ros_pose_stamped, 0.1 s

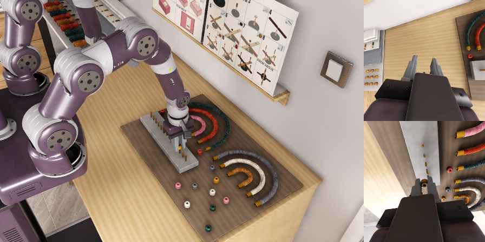R 450 -138 93, 1 -1 -100, 100 1 1, 18. L 483 300 203, 67 18 -72, -18 -90 -39, 36. Base. Camera 36 -864 973, 37 64 -67, 86 -50 0
right_pose: {position: {x: 0.4499, y: -0.1379, z: 0.0931}, orientation: {x: 0.705, y: 0.709, z: -0.001, w: 0.008}}
right_gripper: {position: 0.0180}
left_pose: {position: {x: 0.4826, y: 0.2997, z: 0.2029}, orientation: {x: -0.913, y: 0.158, z: -0.342, w: 0.157}}
left_gripper: {position: 0.0357}
base: {forward: 0.0000, left: 0.0000, turn_left: 0.000}

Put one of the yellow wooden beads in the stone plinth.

right_pose: {position: {x: 0.4523, y: -0.0825, z: 0.0953}, orientation: {x: 0.705, y: 0.709, z: 0.002, w: 0.003}}
right_gripper: {position: 0.0121}
left_pose: {position: {x: 0.4826, y: 0.2998, z: 0.2028}, orientation: {x: -0.913, y: 0.159, z: -0.342, w: 0.156}}
base: {forward: 0.0001, left: 0.0001, turn_left: 0.000}
